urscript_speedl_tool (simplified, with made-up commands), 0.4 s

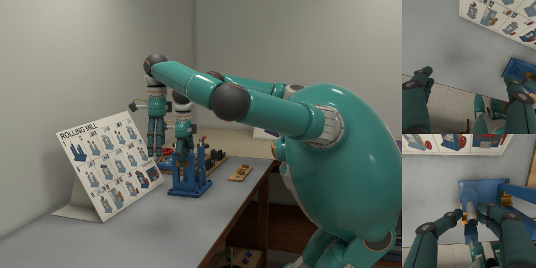R -62 448 1594, 0 100 4, 32 -4 95, 22, tips 0 -19 144, 12 20 146, -12 20 146. L -127 340 1376, 0 100 0, 7 0 100, 126, tips 0 75 145, 12 -74 147, -12 -74 147. Base. Camera 1369, 0 22 98, 100 1 0

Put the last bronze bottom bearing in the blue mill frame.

right: speedl(in_tool([-0.002, -0.005, 0.100, 0.01, 0.01, 0.00]), a=5)
right: rq_move(241)
right: set_thumb([0.000, 0.000, 0.000])
right: set_index([0.000, 0.000, 0.000])
right: set_middle([0.000, 0.000, 0.000])
left: speedl(in_tool([0.000, 0.000, 0.000, 0.00, 0.00, 0.00]), a=5)
left: rq_move(0)
left: set_thumb([0.000, 0.000, 0.000])
left: set_index([0.000, 0.000, 0.000])
left: set_middle([0.000, 0.000, 0.000])
set_base([0.000, 0.000, 0.000])
